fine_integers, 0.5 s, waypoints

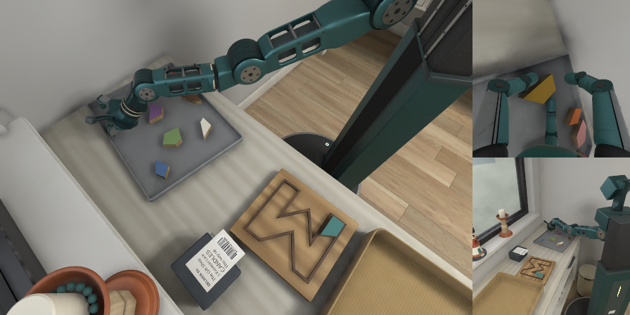R 791 218 38, 74 -31 -60, -5 -91 40, 51, tips 0 -34 153, 29 17 152, -29 17 152. Base. Camera 308 640 677, 8 -47 -88, -98 -18 0
79134,21846,3800,24977,1668,11199,5146,0,-3436,15282,2946,1701,15219,-2920,1686,15216,0,0,0

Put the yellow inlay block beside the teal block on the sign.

79125,21853,3791,24983,1669,11193,4373,0,-2761,15280,2995,1687,15228,-2533,1436,15290,0,0,0
